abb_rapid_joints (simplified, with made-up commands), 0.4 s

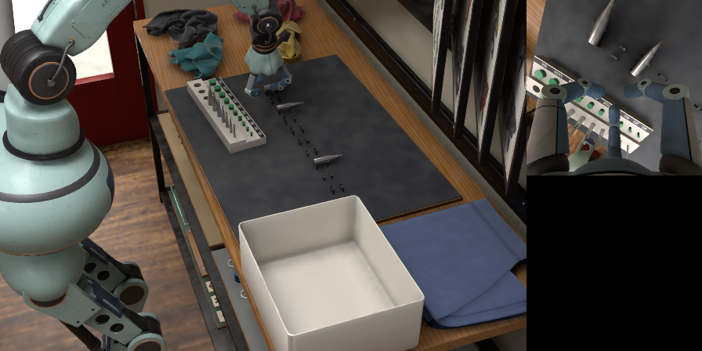R joints -13 42 97 26 30 78, 510 189 89, 6 27 -96, 7 -96 -26, 30, tips 0 -23 133, 20 11 132, -20 12 132. Torso joints 282. Base. Camera -42 -1422 1151, 25 74 -62, 94 -34 -3
MoveAbsJ [-13.2,41.7,96.6,25.9,30.1,77.7], v10, fine, tool0;
g_MoveTo 29.7;
Set_thumb [0.0,-22.7,132.7];
Set_index [19.6,11.3,132.4];
Set_middle [-20.0,11.8,132.3];
Set_torso [281.6];
Set_base [0.0,0.0,0.0];

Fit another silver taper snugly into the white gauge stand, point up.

MoveAbsJ [-16.3,53.5,73.9,0.1,45.9,99.8], v300, fine, tool0;
Set_index [19.6,11.3,132.3];
Set_middle [-19.8,11.8,132.1];
Set_base [0.0,0.2,0.0];
